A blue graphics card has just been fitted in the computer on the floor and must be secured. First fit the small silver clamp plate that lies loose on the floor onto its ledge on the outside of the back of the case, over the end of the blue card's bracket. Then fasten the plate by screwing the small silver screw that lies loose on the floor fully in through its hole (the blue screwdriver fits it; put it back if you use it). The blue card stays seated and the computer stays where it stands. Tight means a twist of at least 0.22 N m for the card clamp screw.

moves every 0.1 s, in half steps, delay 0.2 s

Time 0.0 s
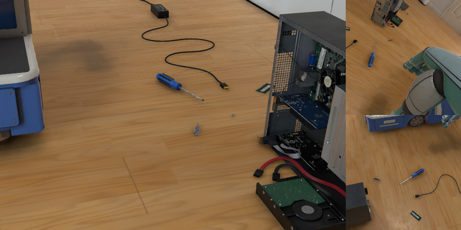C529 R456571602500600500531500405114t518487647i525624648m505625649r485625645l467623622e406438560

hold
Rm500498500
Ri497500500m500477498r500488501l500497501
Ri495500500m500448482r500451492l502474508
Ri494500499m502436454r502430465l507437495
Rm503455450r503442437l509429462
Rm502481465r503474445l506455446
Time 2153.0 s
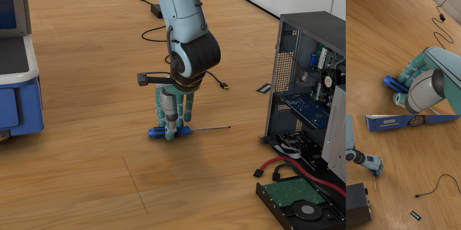C529 R501640489500600500477500597021t518538647i525577649m504576649r486572645l468573630e468483465

R500464500t500518494
R500460500
R500462500
R500474500
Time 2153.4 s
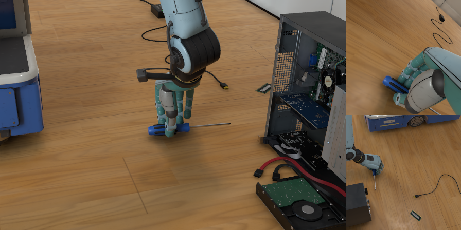C529 R501636489500600500477500597021t518538648i524576649m504576649r486572645l468573630e470478465

Ri500489496r500497499
R500494500
hold
hold
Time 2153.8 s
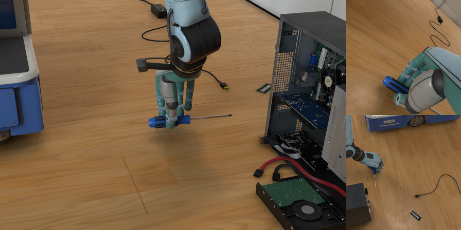C529 R501633489501600500477500597021t518538648i525576649m504576649r485571645l468573630e471475465

R500516500
R500532500
R500542500
R500540500
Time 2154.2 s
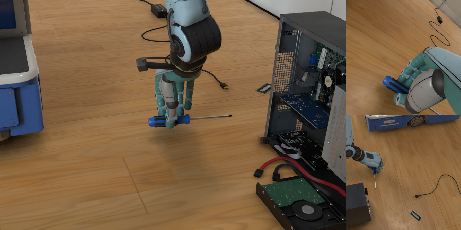C529 R501633489500600500477500597021t518537648i525576649m504576649r485571645l468573630e470477465

R500530500
R500520500
R500510500
hold
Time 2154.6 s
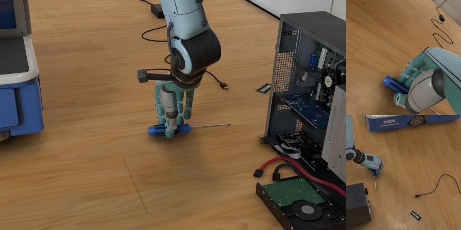C529 R501639489500600500477500597021t518537648i525576649m504576649r485571645l468573630e468483465

R500502500
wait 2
Rt500510498i500494499m500496499r500499500
Rt499500500i500499500m500499500r500500501
Rt500499500i500501500m500501500r500501500l500501500
hold
Rt500500499i500501500m500501500r500502499l500502500
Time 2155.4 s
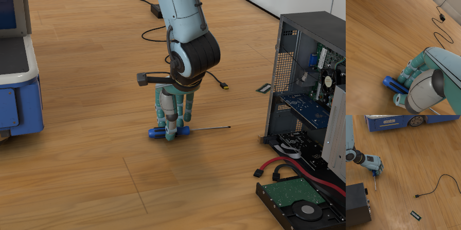C529 R501640489500600500477500597024t517535648i525577649m504576650r485571646l467573630e468484465

Rt500499500i500501500m500502500l500502500
Rt500499500i500502500m500502500r500502500l500502500
Rt500499500
Ri500501500
Rt500499500i500499500r500501500l500501500
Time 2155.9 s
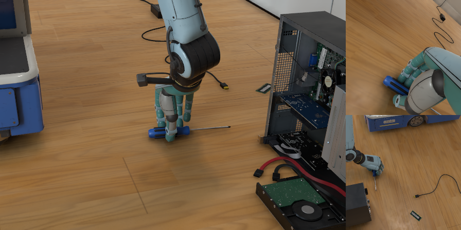C529 R501640489500600500477500597028t517534648i525580649m504579650r485574645l467576630e468484465

Rr500504500l500505500
Rr500506500l500505500
Rl500504500
Rt501499500r500502500
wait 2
